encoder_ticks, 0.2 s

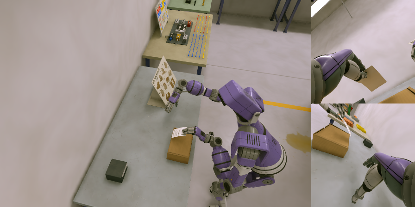R joints 71 43 -20 76 89 -83 -58, 574 -269 889, 8 17 -98, 40 90 18, 96, tips 16 -12 123, 21 104 125, 4 106 125, -13 106 121. L joints 28 16 -56 129 93 56 -109, 437 1 965, 94 -1 -34, -34 0 -94, 0, tips 15 -41 124, 20 -52 125, 4 -52 125, -12 -49 121. Torso joints 385. Base. Camera 435 997 2202, 15 -69 -71, -97 -24 2
2860,2543,1825,2913,3059,1107,1393,96,16,-12,123,21,104,125,4,106,125,-13,106,121,2365,2230,1409,3518,3108,2689,812,0,15,-41,124,20,-52,125,4,-52,125,-12,-49,121,385,0,0,2048

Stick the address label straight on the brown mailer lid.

2858,2523,1798,2989,3038,1102,1447,88,15,-3,124,21,95,125,4,97,125,-13,96,121,2352,2248,1404,3481,3064,2694,881,0,15,-51,121,20,-45,123,5,-48,123,-12,-49,121,385,0,0,2048
